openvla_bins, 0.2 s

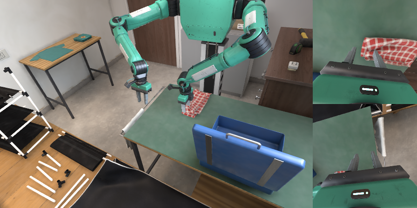R -80 -18 1109, 5 83 56, -83 -28 49, 39. L 183 19 1166, 14 73 67, 51 -63 58, 54. Base. Camera 1610, -11 -75 -65

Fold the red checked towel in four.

128 128 128 128 128 128 90 129 138 136 128 128 128 125 128 128 128
